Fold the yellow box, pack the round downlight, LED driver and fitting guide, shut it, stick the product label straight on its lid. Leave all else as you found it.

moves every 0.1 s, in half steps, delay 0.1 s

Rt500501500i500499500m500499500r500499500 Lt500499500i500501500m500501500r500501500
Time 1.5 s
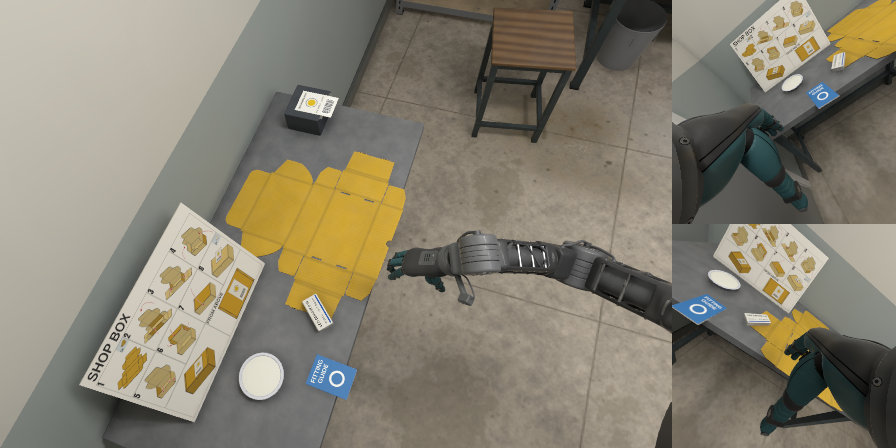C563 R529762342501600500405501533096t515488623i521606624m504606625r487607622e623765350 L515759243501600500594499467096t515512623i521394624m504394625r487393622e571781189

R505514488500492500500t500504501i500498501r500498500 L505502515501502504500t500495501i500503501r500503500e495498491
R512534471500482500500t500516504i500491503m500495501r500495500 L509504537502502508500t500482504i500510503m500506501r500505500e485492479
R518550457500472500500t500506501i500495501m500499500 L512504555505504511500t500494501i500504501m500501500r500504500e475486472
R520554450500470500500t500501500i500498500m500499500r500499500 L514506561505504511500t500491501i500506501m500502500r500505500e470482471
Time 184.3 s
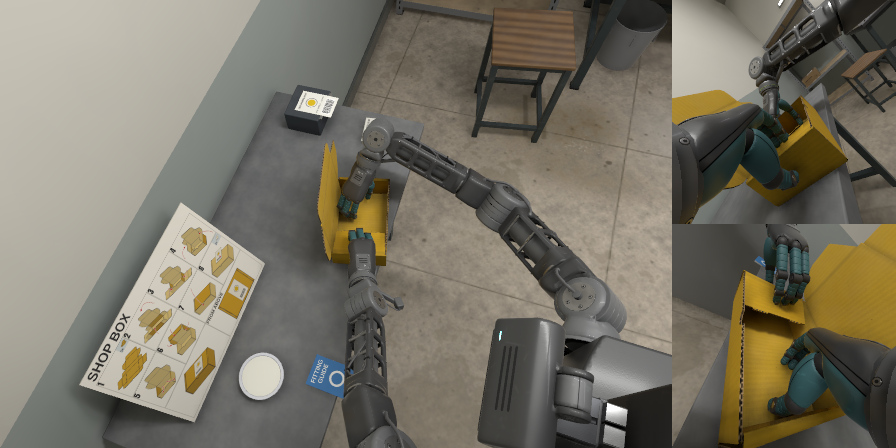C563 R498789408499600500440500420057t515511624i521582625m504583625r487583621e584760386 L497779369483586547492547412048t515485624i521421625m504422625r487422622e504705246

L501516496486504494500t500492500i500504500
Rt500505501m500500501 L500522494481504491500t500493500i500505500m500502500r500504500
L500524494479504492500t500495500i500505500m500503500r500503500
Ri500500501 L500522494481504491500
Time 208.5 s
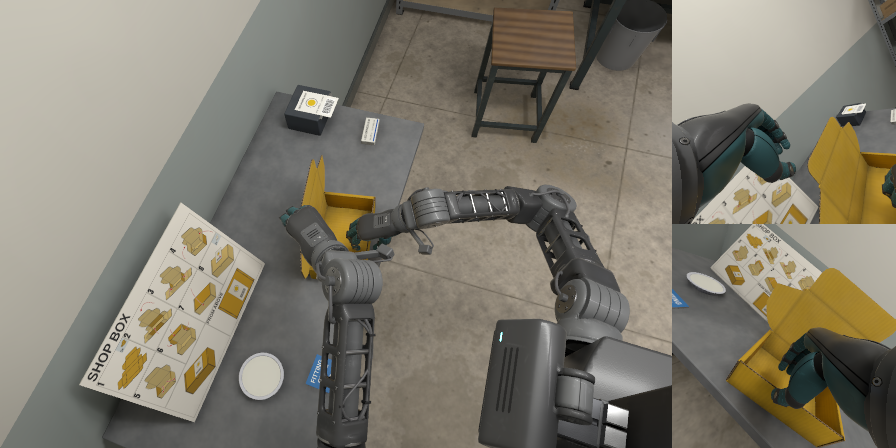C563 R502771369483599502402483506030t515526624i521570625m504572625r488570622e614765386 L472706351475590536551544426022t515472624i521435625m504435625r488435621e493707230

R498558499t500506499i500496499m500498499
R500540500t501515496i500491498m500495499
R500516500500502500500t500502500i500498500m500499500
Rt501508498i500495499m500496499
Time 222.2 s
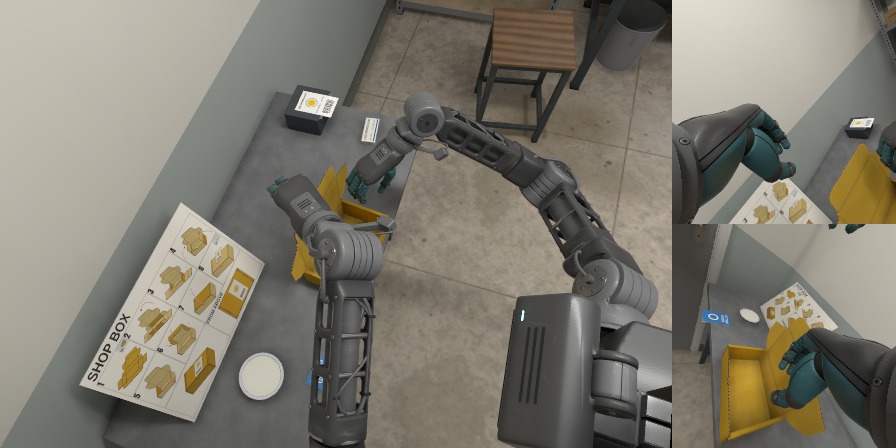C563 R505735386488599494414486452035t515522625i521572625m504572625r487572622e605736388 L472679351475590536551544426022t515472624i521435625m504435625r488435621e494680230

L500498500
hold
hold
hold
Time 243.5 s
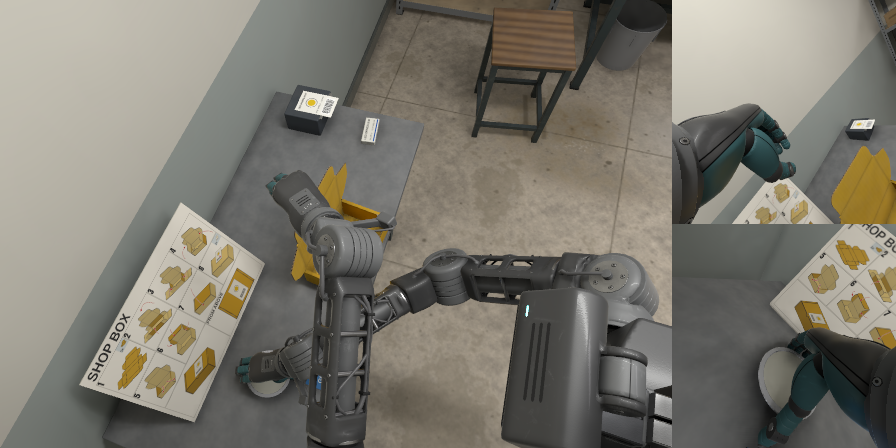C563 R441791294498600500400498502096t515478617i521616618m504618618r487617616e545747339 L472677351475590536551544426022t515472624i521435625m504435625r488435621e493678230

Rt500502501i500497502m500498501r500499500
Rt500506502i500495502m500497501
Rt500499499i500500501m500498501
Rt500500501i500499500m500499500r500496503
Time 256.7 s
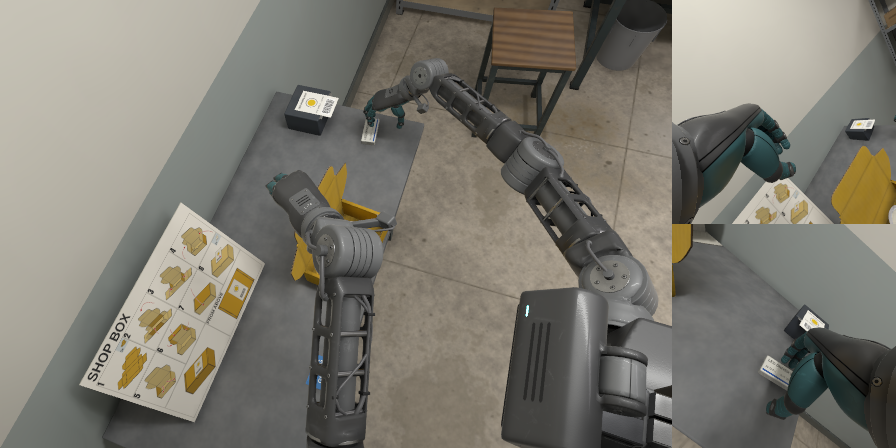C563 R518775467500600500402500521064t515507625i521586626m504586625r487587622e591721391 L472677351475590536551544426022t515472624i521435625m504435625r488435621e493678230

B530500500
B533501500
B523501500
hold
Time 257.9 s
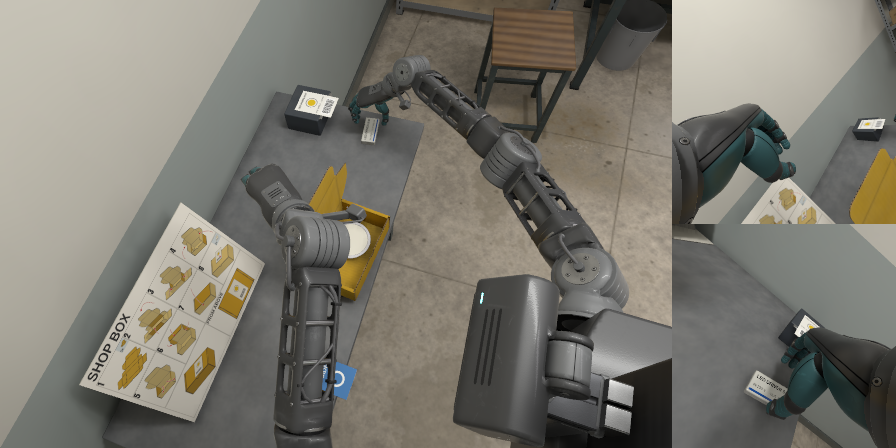C563 R507775471500600500402500521064t515507625i521586626m504586625r487587622e580721395 L461677354475590536551544426022t515472624i521435625m504435625r488435621e482678234

R498544501
R498582501
R499588496
R499554498
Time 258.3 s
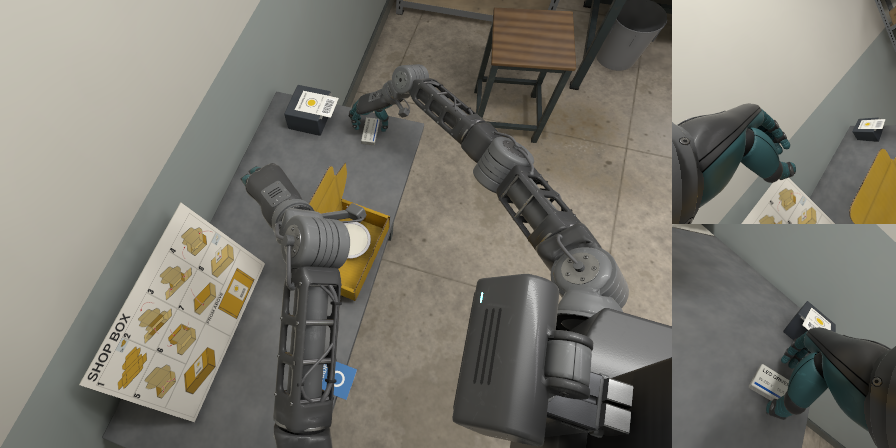C563 R507785471500600499402500521064t515507625i521586626m504586625r487587622e577723393 L461677354475590536551544426022t515472624i521435625m504435625r488435621e482678234

R501524502
hold
hold
Rt500503500i500497500m500498500r500497500
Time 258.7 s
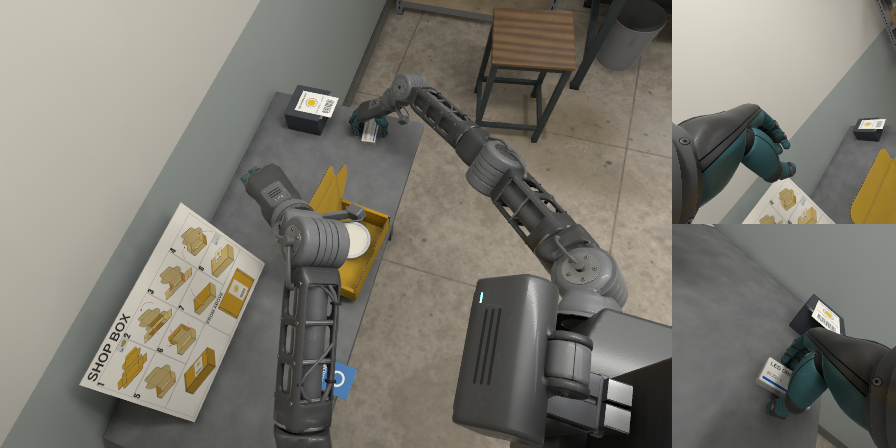C563 R507790471500600500402500521064t515507625i521586626m504586625r487587622e573724392 L461677354475590536551544426022t515472624i521435625m504435625r488435621e482678234

Rt500505500i500498500
Rt500502500i500497500m500498500
Rt500507500i500496500m500497500
Rt500502500m500496500r500497500
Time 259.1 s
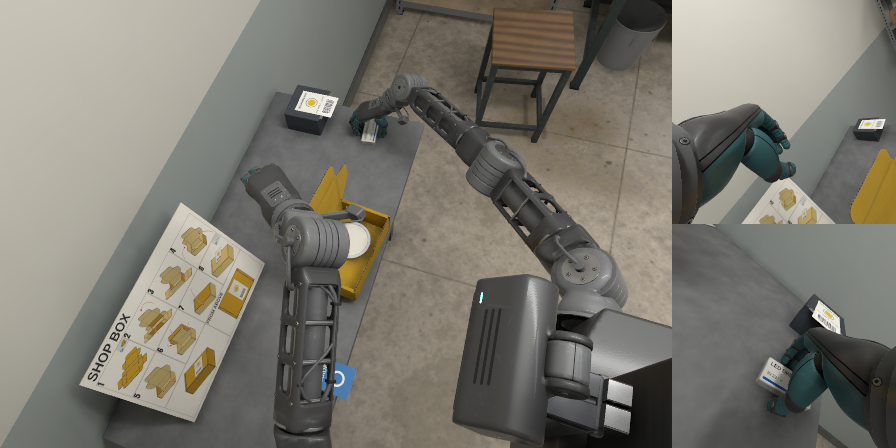C563 R507790471500600500402500521058t515511625i521584626m504584626r487584622e573724392 L461677354475590536551544426022t515472624i521435625m504435625r488435621e482678234

Rt500505500m500498500
Ri500496500m500496500r500496500
Rt500505499m500498499r500496500
Rt500501500m500497500
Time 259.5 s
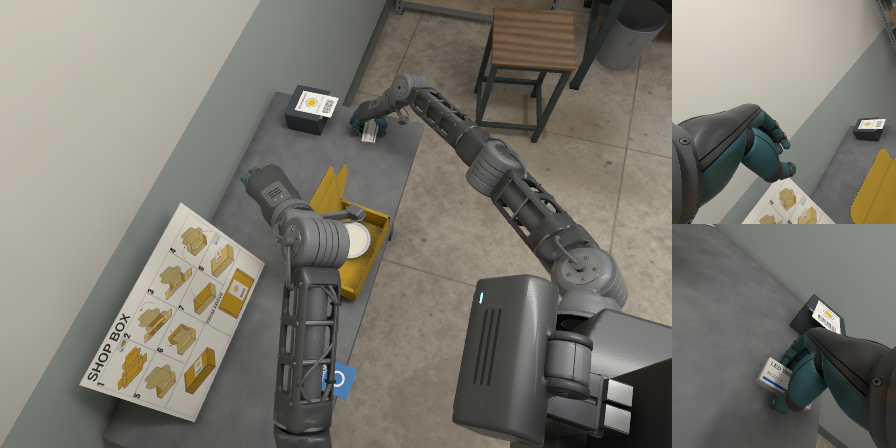C563 R507790471500600500402500521049t515516625i521579626m504580626r487581622e573724392 L461677354475590536551544426022t515472624i521435625m504435625r488435621e482678234

Rt500507499i500496499m500498499
Rt500501500i500497500m500496500r500497500
Rt500504500i500497500m500499500
Rt500510499i500493500m500497500r500494500
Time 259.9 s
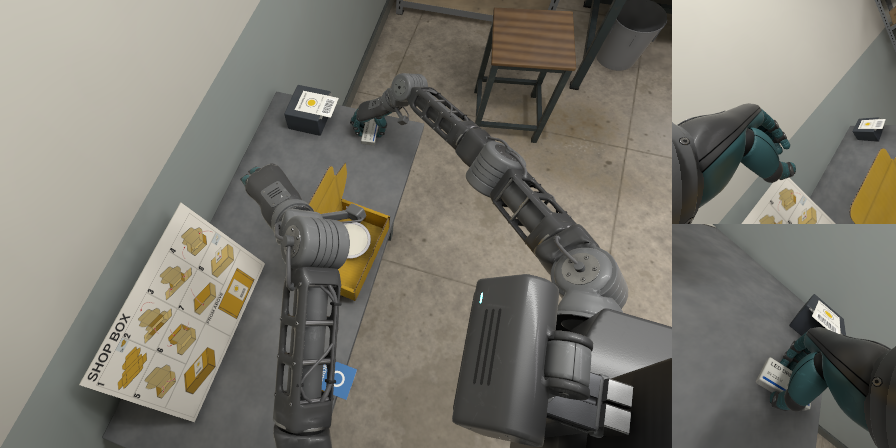C563 R507790471500600500402500521041t515520624i521576625m504576625r487577622e573724392 L461677354475590536551544426022t515472624i521435625m504435625r488435621e482678234

Rt501518496i500489498m500496499
Rt501518496i500489498
Rt501519495i500487497m500494499r500496499
hold
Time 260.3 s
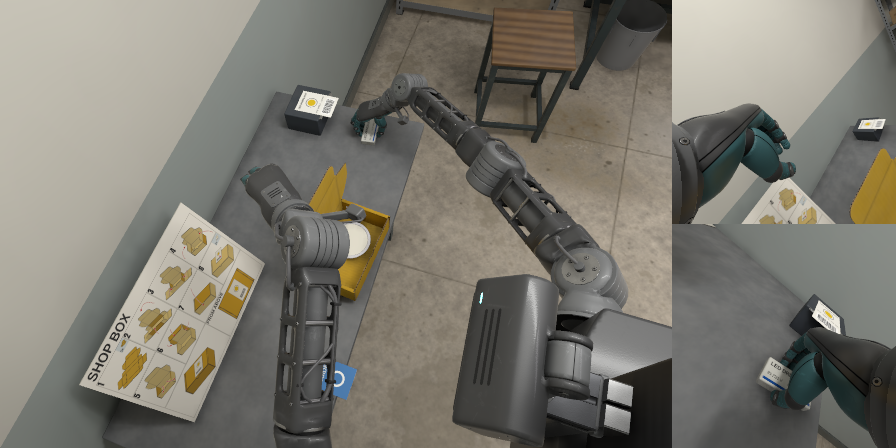C563 R507790471500600500402500521037t516522624i521574625m504575625r487574622e573724392 L461677354475590536551544426022t515472624i521435625m504435625r488435621e482678234

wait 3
R500498500
R501488502
R501474502
R501448502
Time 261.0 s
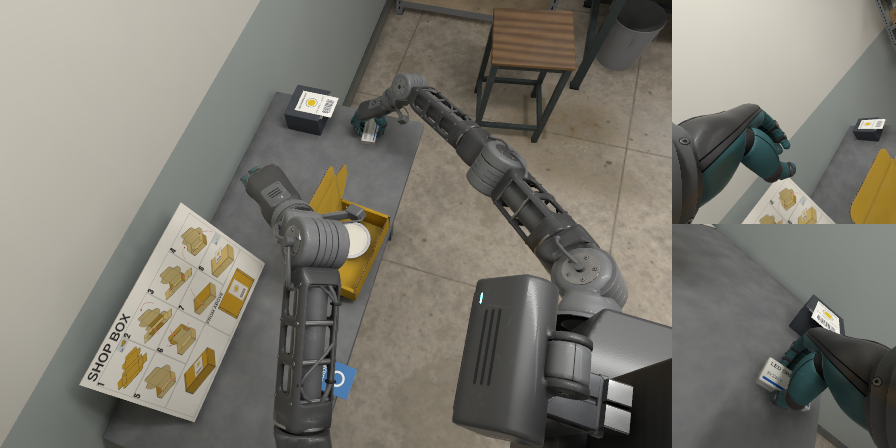C563 R507788471500600500402500521037t516522624i521573625m504574625r487574622e573724392 L461677354475590536551544426022t515472624i521435625m504435625r488435621e482678234

R502426499
R510412497
R515412495
R523414493
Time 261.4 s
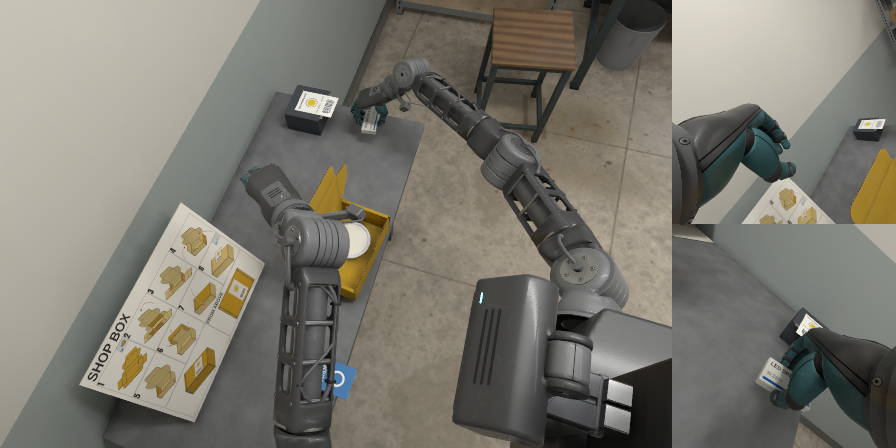C563 R508774470500600500402500521037t516522624i521573625m504574625r487574622e581722394 L461677354475590536551544426022t515472624i521435625m504435625r488435621e482678234

R527422486501498502500
R525446453499488504500e587476511
R521476412497474505500
R518496386495466506500
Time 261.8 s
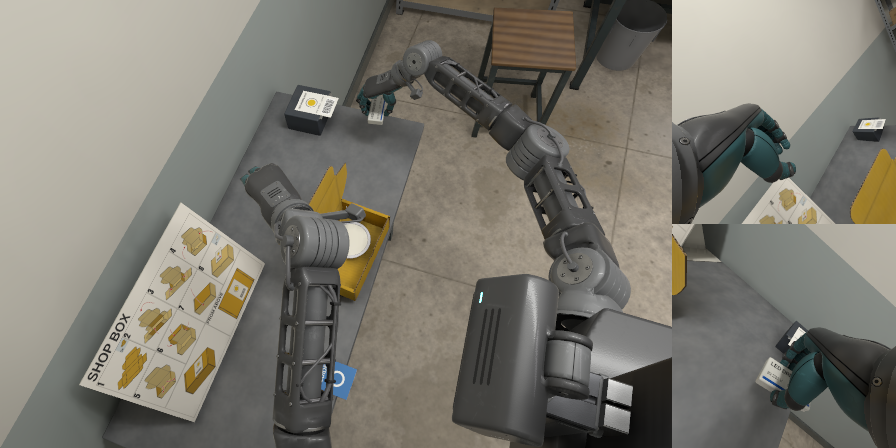C563 R512760464499600500401499516037t516522624i521573625m504574625r487574622e594718397 L461677355475590536551544426022t515472624i521435625m504435625r488435621e482678234

R514498381495464506500
R515496383495464506500
R513494385497464505500
R513496383497464505500
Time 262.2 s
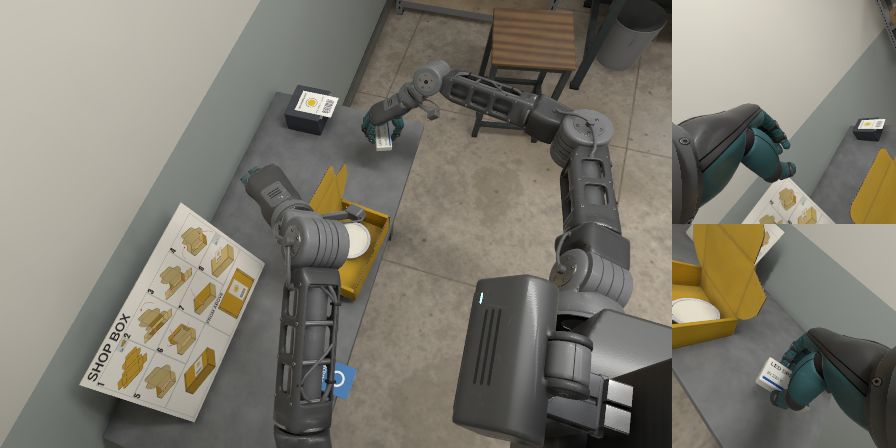C563 R515760440496600498400496492037t516522624i521573625m504574625r487574622e613708397 L461677354475590536551544426022t515472624i521435625m504435625r488435621e482678234

R509498384495464506500
R499498385494462508500
R487500387496460507500
R469502390496460507500
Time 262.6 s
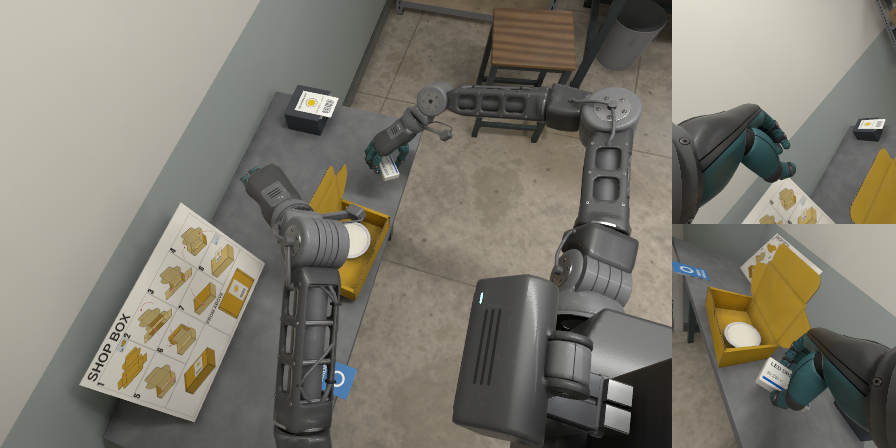C563 R516759417493600494406492467037t516522624i521573625m504574625r487574622e619690395 L461677354475590536551544426022t515472624i521435625m504435625r488435621e482678234

R457506394495460506500
R448506397495460506500
R442508398496458507500
R438508400496458507500
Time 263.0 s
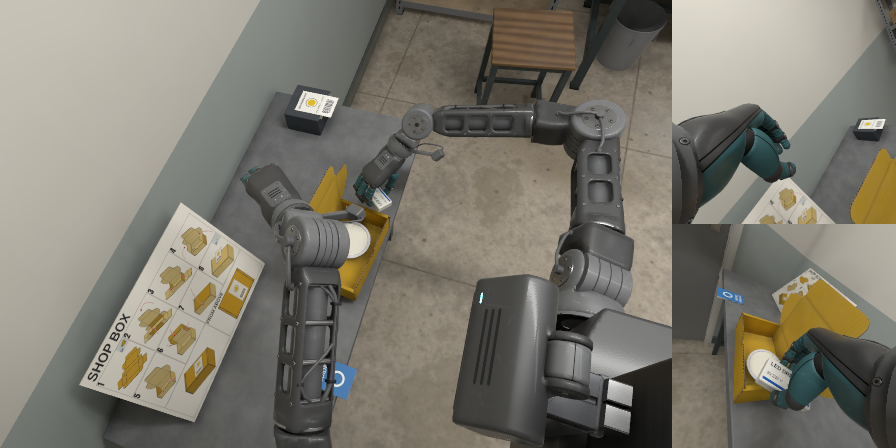C563 R508760396492599490419487443037t516522624i521573625m504574625r487574622e616701396 L461677354475590536551544426022t515472624i521435625m504435625r488435621e482678234

R438508400498460507500e427608495
R441506401497460505500e420586491
R441506401497460505500
R441508401496458507500
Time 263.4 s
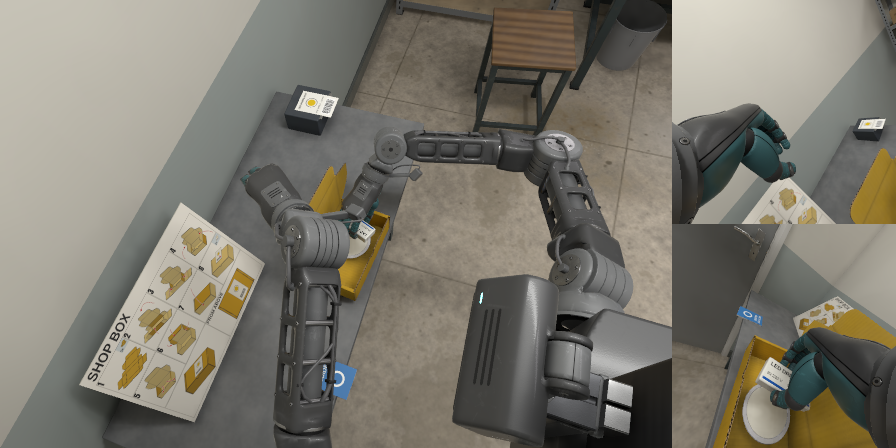C563 R496762376491598485439483423037t516522624i521573625m504574625r487574622e603722395 L461677354475590536551544426022t515472624i521435625m504435625r488435621e482678234

R444508406498462507500
R462506438499476504500
R484500476
R500500500500498500500
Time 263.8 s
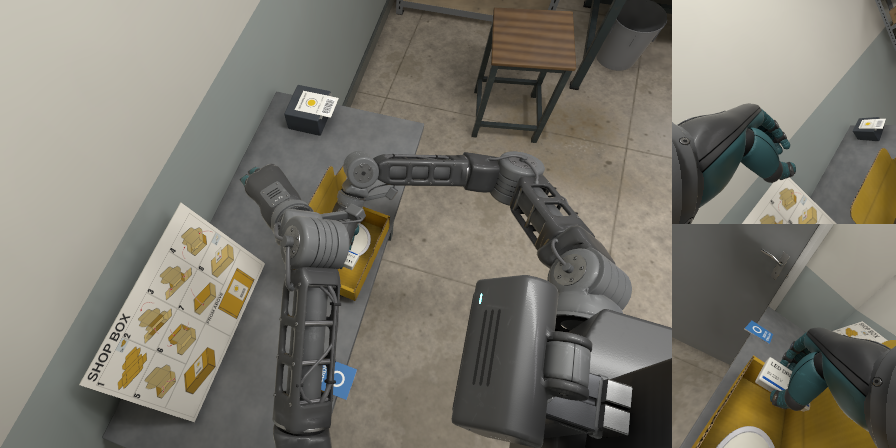C563 R487763360491598482457480412037t516522624i521573625m504574625r487574622e586734391 L461677354474590536551544426022t515472624i521435625m504435625r488435621e482678234

hold
hold
R504534501
R509570503
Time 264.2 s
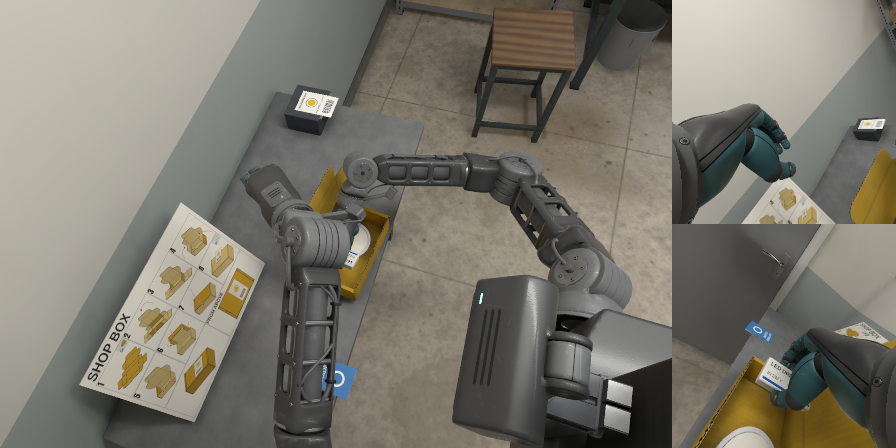C563 R487763360491598482458479412037t516522624i521573625m504574625r487574622e586734391 L461677354475590536551544426022t515472624i521435625m504435625r488435621e482678234

R509594502
R503588495t499519495i499488498r501497499
R499568496
R497546497
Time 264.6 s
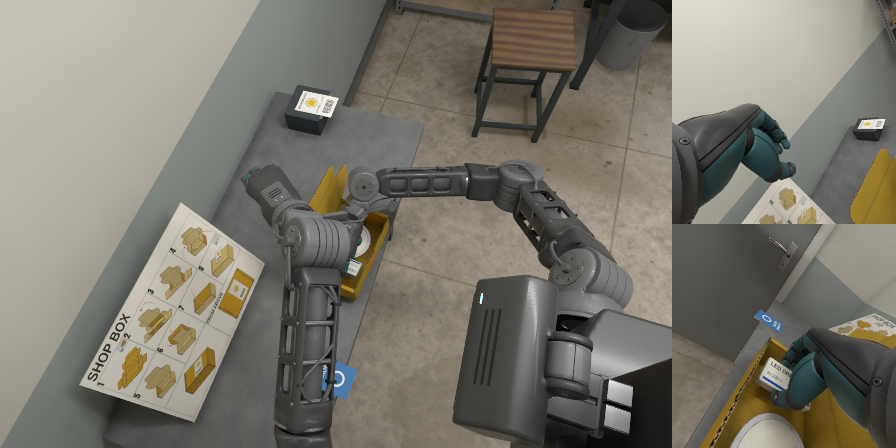C563 R488781360491598481458479412037t515522624i521573625m504574625r488574622e588738389 L461677354475590536551544426022t515472624i521435625m504435625r488435621e482678234

R498530499e499504496
R499528498
R500518500
Rt500515497i500491498m500497499r500498500
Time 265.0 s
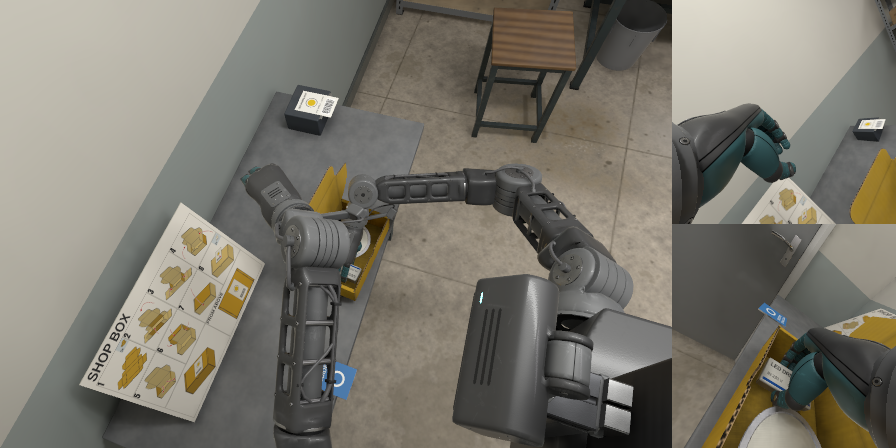C563 R488787360491598481458479412037t515522624i520573625m504574625r488574621e587740388 L461677354475590536551544426022t515472624i521435625m504435625r488435621e482677234

Rt500505500i500497500m500499500r500499500
Rt500499500i500501500m500501500r500501500
Rt500497500i500503500m500503500r500503500
hold
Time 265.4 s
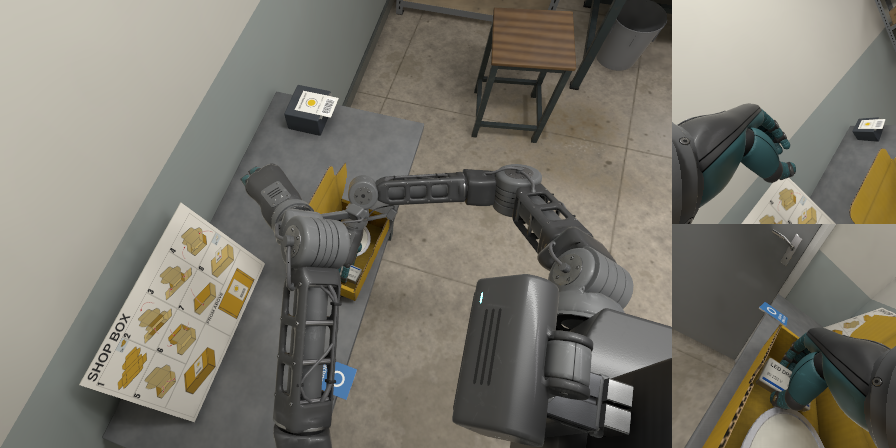C563 R488788360491598481458479412040t515520624i520575626m504575625r488575622e587741387 L461677354475590536551544426022t515472624i521435625m504435625r488435621e482678234

Rr500501500
Rt500497500i500503500m500504500r500502500
Rm500505500r500502500
hold
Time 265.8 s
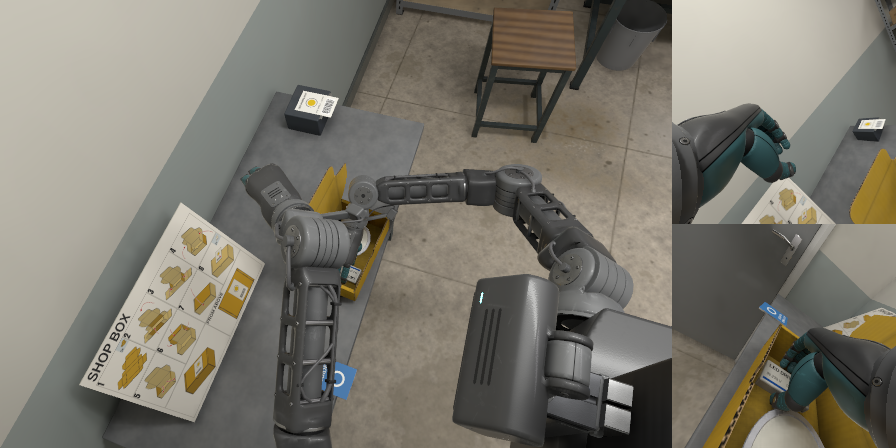C563 R488788360491598481458479412044t515518624i521578626m504577625r488578622e588741388 L461677354475590536551544426022t515472624i521435625m504435625r488435621e482678234

Rt500498500m500504500
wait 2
R500494500m500501500
R501456502
R501414504
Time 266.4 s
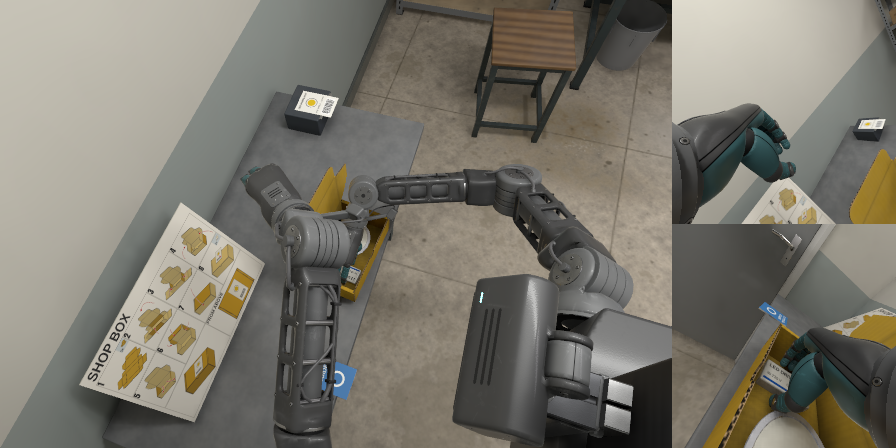C563 R488787360491598481458479412049t515516624i521579626m504581625r488579622e588741388 L461677354475590536551544426022t515472624i521435625m504435625r488435621e482678234

R507390510m500498500
R518390511
R544402514m500498500
R561420515t500499500
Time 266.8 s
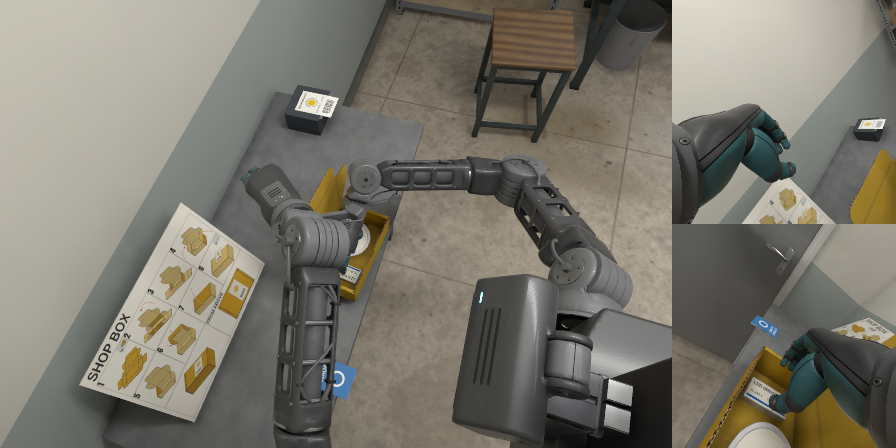C563 R490769361491598482458480412049t515516624i521579626m504580625r488579622e589734391 L461677354475590536551544426022t515472624i521435625m504435625r488435621e482678234

R550454512e547458517
R520482504
hold
hold
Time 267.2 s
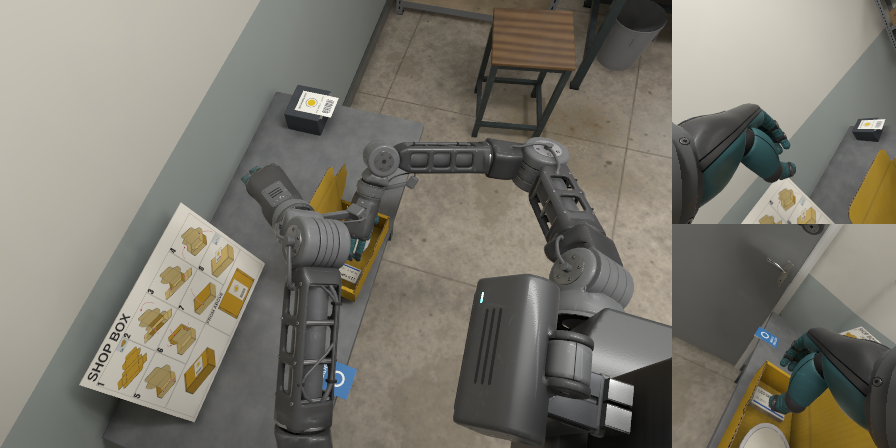C563 R498757363491598482458480412049t515515624i521579626m504579625r488579622e597727394 L461677355475590536551544426022t515472624i521435625m504435625r488435621e482678234

hold
B496500500
B486500500
B475499500
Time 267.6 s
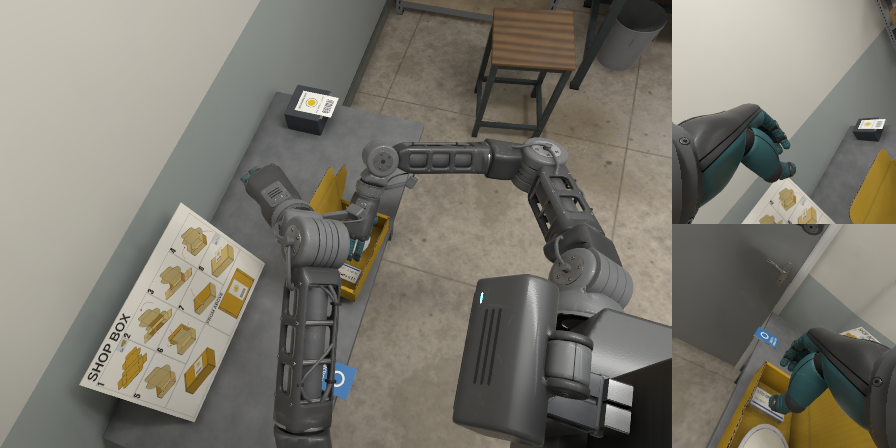C563 R498757363491598482458480412049t515515624i521579626m504579625r488579622e597727394 L461677354475590536551544426022t515472624i521435625m504435625r488435621e482678234

B472499500
B481500500
hold
hold
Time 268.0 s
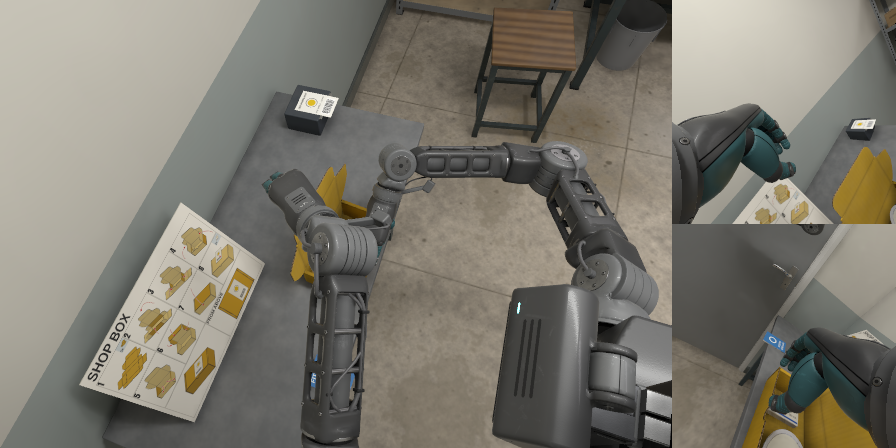C563 R508758360492598482458480412049t515515624i521579626m504579625r488579622e606727391 L471678351475590536551544426022t515472624i521435625m504435625r488435621e491678231

hold
hold
hold
hold
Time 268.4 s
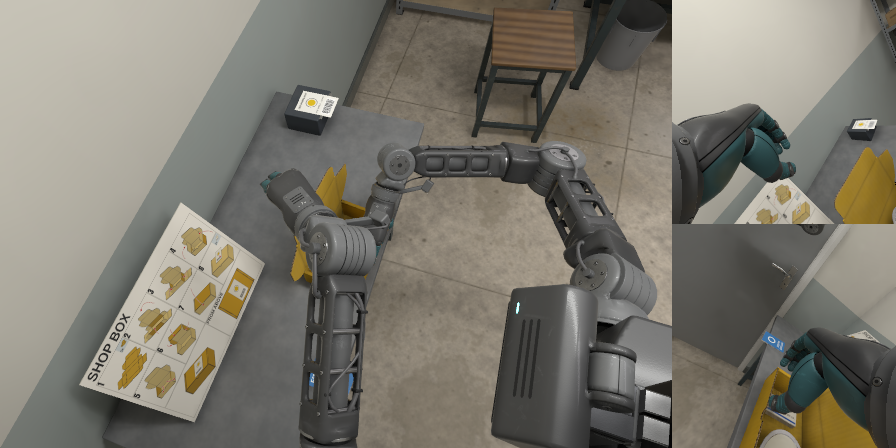C563 R507758360491598482458480412049t515515624i521579626m504579625r488579622e606727391 L470677351475590536551544426022t515472624i521435625m504435625r488435621e491678231

hold
hold
hold
hold
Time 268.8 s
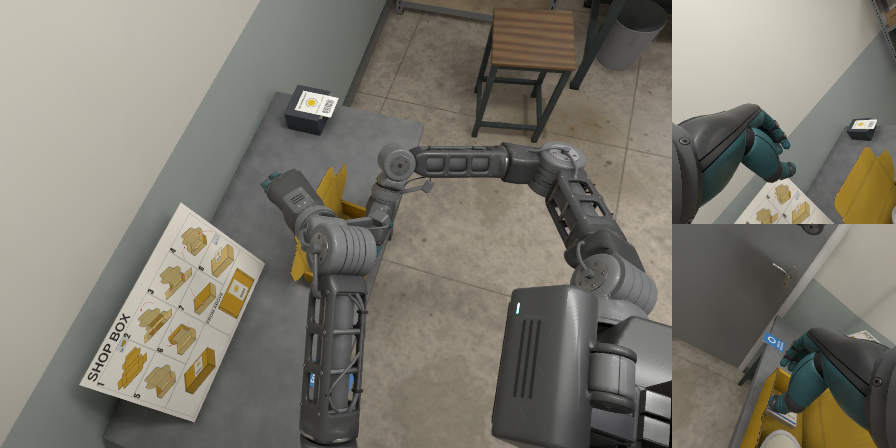C563 R507758360491598482458480412049t515515624i521579626m504579625r488579622e606727391 L470677351475590536551544426022t515472624i521435625m504435625r488435621e491678231

R472494469502514506500t500502500i500499500r500498500
R444488440503530511500t500508500i500496500m500498500r500496500
R430486413504538513500t500504500i500495500m500495500
R433488410504540513500t500504500i500495500r500495500
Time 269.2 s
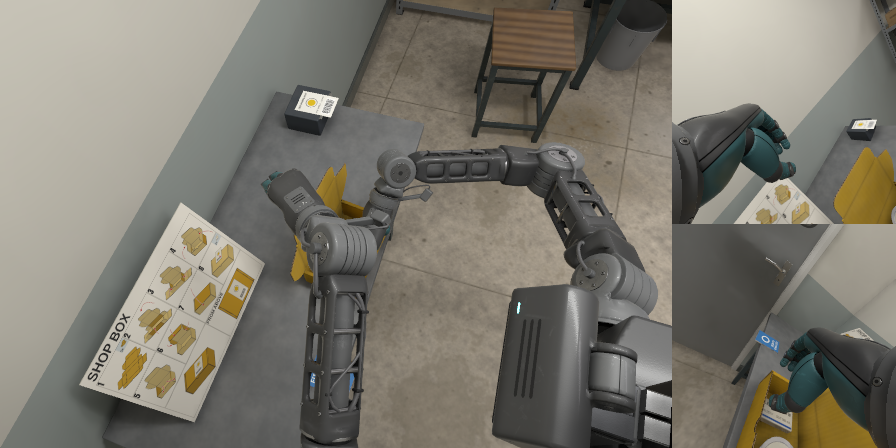C563 R502757355487598484451479416046t515517624i521578626m504579625r488577622e604728391 L470677352475590536551544426022t515472624i521435625m504435625r488435621e491678231

R440490405502540514500t500502500i500496500m500495500
R447494401498540515500m500501500r500495500
R456498396496538516500t500509499i500495499m500498500
R466504395496538516500t500504500i500496500m500496500
